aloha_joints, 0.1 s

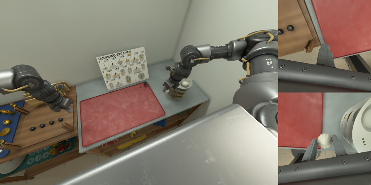R joints 92 61 -111 123 -64 -17 -47, 443 -367 191, 20 6 -98, 26 -97 0, 39. L joints 96 33 -117 100 -66 1 -55, 520 267 187, 0 0 -100, -50 -87 0, 0. Torso joints 860. Base. Head -22 54. Camera 117 -27 746, 54 -22 -81, -37 -93 0
[1.680, 0.582, -2.044, 1.742, -1.150, 0.022, -0.953, 0.00, 1.607, 1.067, -1.938, 2.141, -1.121, -0.304, -0.822, 0.36, 0.860, 0.000, 0.000, 0.000, -0.382, 0.948]

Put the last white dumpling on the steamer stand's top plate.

[1.680, 0.582, -2.044, 1.742, -1.150, 0.021, -0.952, 0.00, 1.707, 1.121, -1.896, 2.057, -1.199, -0.165, -0.928, 0.31, 0.860, 0.000, 0.000, 0.000, -0.383, 0.948]
